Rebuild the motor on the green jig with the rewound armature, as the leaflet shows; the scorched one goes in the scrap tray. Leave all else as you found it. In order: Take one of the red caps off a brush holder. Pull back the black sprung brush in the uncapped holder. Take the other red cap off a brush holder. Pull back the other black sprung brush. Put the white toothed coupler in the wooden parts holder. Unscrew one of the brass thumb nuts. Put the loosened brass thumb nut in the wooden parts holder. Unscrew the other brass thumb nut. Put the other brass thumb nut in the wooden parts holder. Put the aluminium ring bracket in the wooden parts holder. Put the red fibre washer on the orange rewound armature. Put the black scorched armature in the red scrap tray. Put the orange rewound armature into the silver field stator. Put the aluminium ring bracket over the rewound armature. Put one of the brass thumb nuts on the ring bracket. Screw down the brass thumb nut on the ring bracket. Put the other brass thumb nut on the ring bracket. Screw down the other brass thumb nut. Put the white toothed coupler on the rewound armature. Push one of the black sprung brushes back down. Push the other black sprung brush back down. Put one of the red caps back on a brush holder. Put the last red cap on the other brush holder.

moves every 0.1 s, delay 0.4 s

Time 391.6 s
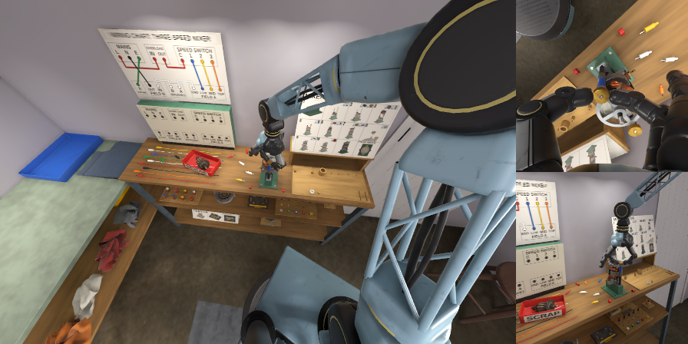C554 R514653375500600499428501569022t500475658i530602673m500521660r470607670e556515290

R499501498501452500500i500514491m500501501r500508494
R499501499500453501500i500516490m500501501r500511492
R500500498500453500500i500513491r500508494
R500501499500463500500i500509492r500512490
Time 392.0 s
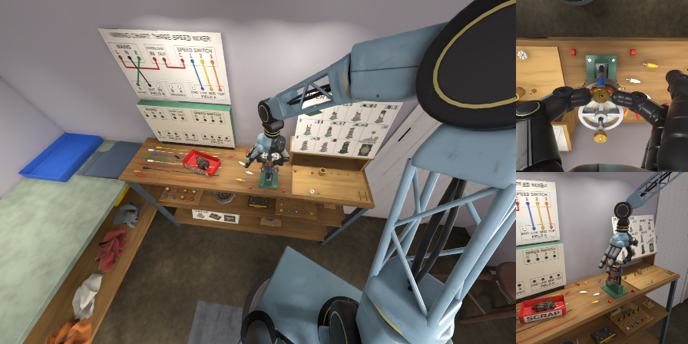C554 R514653374500600499400500506028t500472658i530601673m500524659r470607671e562517293

R499500499500482500500i500506495
Ri500505496
Rr500503497
R500501498
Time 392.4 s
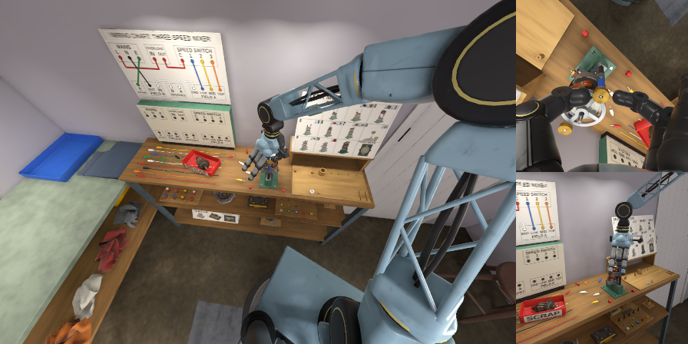C554 R514653374501600500421500439030t500472657i530618663m500525660r470616665e570519295

R500501498500501500500t500504500m500497500
R500501499500503500500t500505500m500496500
R499500499500506500500m500496500
R499500499501508500500t500502499i500499501m500496498r500499501
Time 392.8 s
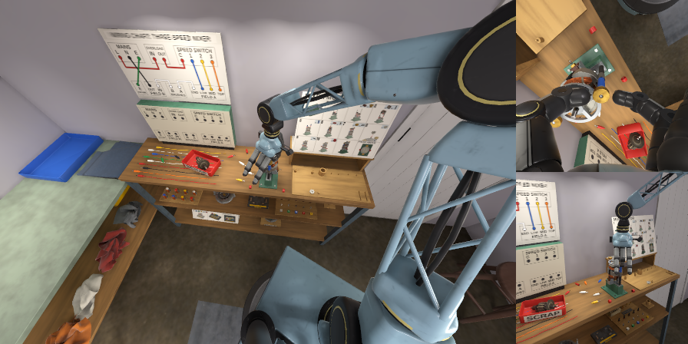C554 R514653374501600500432500427030t500472657i530625657m500525660r470624658e571519296

R499500499501518500500t500509496i500496503m500485493r500495505
R499500499500534500500t500515492i500493506m500476486r500493506
R500500499500544500500t500515492i500493506r500493506
R500500499500547500500t500514494i500492506m500480490r500492506
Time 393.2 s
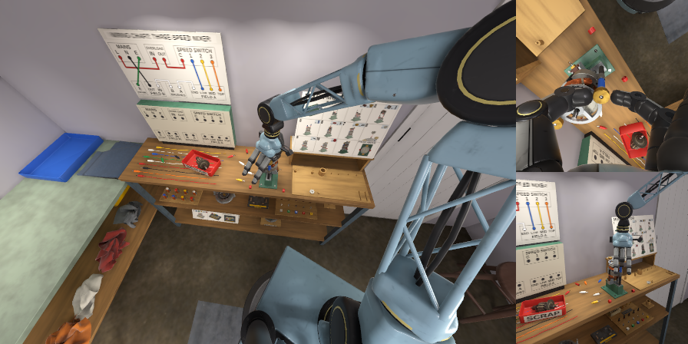C554 R514653374501600500428500430023t500475658i530625657m500522660r470624657e571519296

R500500499500547500500t500511495i500492506m500485493r500492506
R500500499500546500500t500508497i500492506m500489496r500492506
R500501499500546499500t500505498i500492505m500492497r500492505
R500501499500546499500t500504499i500493505m500494498r500493505
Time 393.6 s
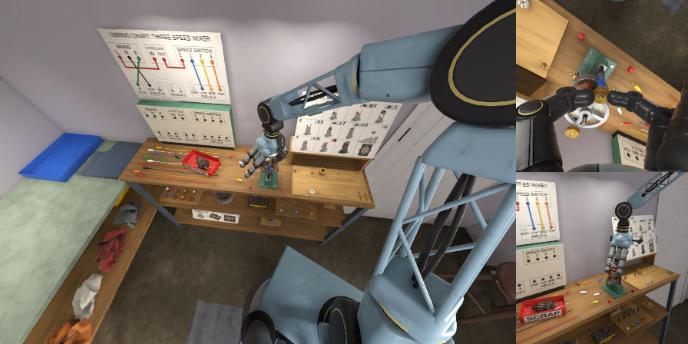C554 R514653374500600500405500468017t500478656i530619662m500517658r470618663e566518294

R500501499500546500500t500502499m500496498r500495503
R500501499500546500500t500502499m500497499
R500501499500534500500t500501499i500505497m500498499r500503498
R500501499500515500500t500501500i500508495m500498500
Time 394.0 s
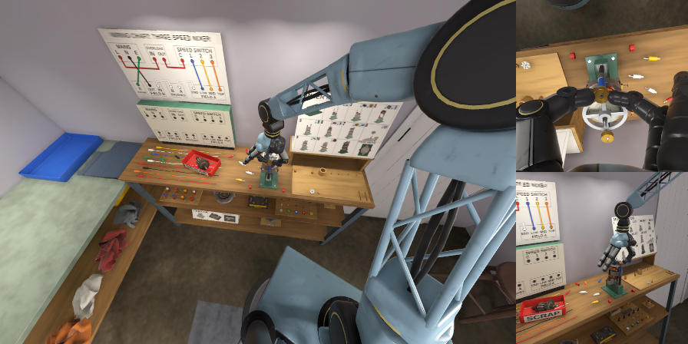C554 R514653374500600500404500528017t500478657i530611668m500518659r470610669e559516291

R500501499t500501500i500509494m500499500r500505496
R500501499500500500500i500508494m500499500r500506495
R499501499t500501500i500506495
Ri500505496r500505496
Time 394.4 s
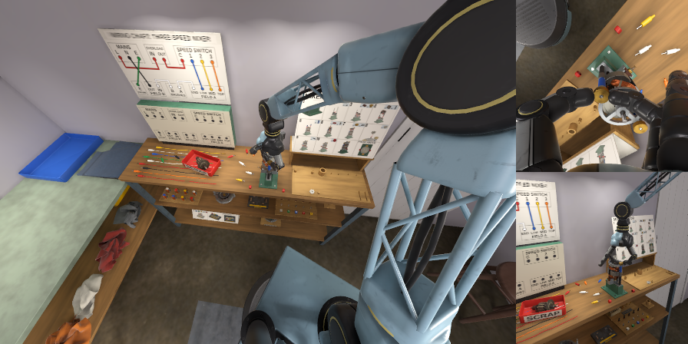C554 R514653375500600499445501584019t500477657i530606672m500519659r470605672e554515289

R499501499500498500500t500501500i500502499m500499500r500501500
R499501499500495500500t500500499i500499500m500499500r500496503
R500501499500483500500t500499500m500501500
R500501499501467500500i500499501r500497502
